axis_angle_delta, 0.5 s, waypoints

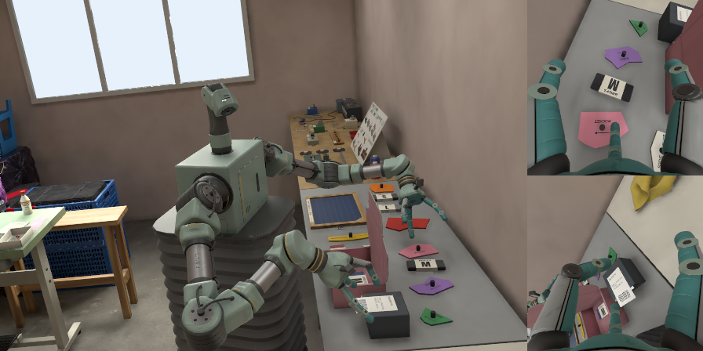R 493 -201 211, 74 34 -58, -52 -25 -82, 117, tips 0 -15 146, 80 46 142, -80 47 142. L 565 344 137, 32 -70 -63, -54 -69 49, 142, tips 0 82 147, 71 -41 147, -71 -41 147. Base. Camera 714 -1361 934, -36 87 -32, 93 35 -11

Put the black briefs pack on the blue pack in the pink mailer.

right position: 0.0 0.0 0.0; gripper: 11.6; thumb: 0.0 0.0 0.0; index: 0.0 0.0 0.0; middle: 0.1 -0.1 0.0
left position: 1.3 -2.1 0.1; rotation: -0.37 0.83 0.43 43.0
base: 0.0 0.0 0.0
